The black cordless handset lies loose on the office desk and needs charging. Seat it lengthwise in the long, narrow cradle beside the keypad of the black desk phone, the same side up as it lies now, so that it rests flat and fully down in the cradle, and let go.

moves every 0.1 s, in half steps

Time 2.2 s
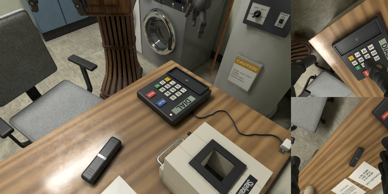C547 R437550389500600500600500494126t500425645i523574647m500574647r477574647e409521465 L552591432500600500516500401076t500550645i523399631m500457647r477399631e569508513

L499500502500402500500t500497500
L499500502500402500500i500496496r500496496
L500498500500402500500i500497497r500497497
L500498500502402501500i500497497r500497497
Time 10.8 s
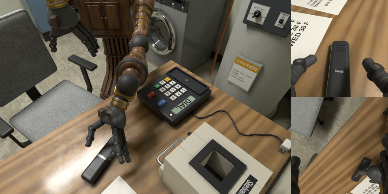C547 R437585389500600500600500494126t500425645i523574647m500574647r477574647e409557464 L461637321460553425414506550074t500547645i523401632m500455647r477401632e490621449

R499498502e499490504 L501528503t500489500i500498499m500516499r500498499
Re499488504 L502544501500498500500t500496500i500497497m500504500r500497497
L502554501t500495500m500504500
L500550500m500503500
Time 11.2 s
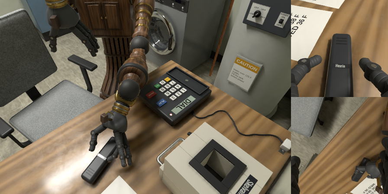C547 R437585389500600500600500494126t500425645i523574647m500574647r477574647e409556465 L461646322461553425413505549061t500542645i523399630m500463647r477399630e491624450

L500534500t500492499i500502502m500514498r500502502
L502516501t500496500i500499499m500501500r500499499
Lt500491499i500501501m500509498r500501501
Lt500500501i500499499m500494501r500499499
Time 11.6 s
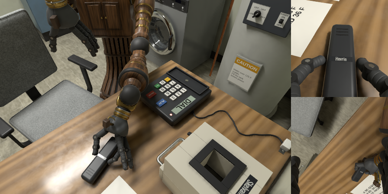C547 R437585389500600500600500494126t500425645i523574647m500574647r477574647e409555465 L462651321461553425413505549049t500536644i523399630m500470646r477399630e491625451

R502500501 Li500499499r500499499
Lt500503500m500493501
Lt500492500m500504500
Lt500489500m500511500
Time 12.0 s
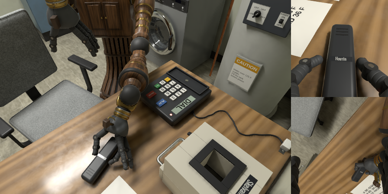C547 R437585389500600500600500494126t500425645i523574647m500574647r477574647e409555465 L462651321461553425413506549053t500536645i523398629m500466647r477398629e491625451

Lt500493499i500501501m500511498r500501501
Lt500482495i500505504m500528491r500505504
Lt500471488i500506505m500543479r500506505
Lt500467486i500506505m500547475r500506505
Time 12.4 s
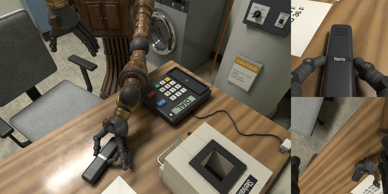C547 R437585389500600500600500494126t500425645i523574647m500574647r477574647e409555465 L462651321461553425413505549042t500531645i523401632m500471646r477401632e491625451

L499492502t500466486i500506505m500548475r500506505
L499482502i500507505r500507505
L500466500i500507505r500507505
L500452500i500507504r500507504
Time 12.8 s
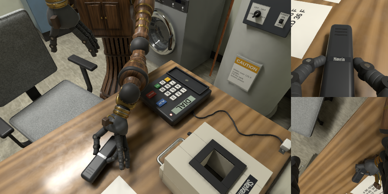C547 R437585389500600500600500494126t500425645i523574647m500574647r477574647e409555465 L462648321461553425413505549041t500530644i523409638m500471646r477409638e491624451

L500448500i500507504r500507504
L500454500i500507504r500507504
L499466502i500507504r500507504
hold
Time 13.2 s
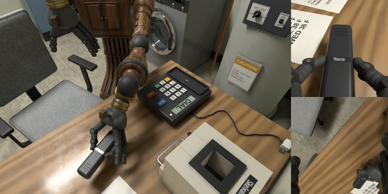C547 R437585389500600500600500494126t500425645i523574647m500574647r477574647e409555465 L462639321461553425413506549041t500530644i523416642m500471646r477416642e491622450

hold
hold
Li500502501r500502501
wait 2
L501496503
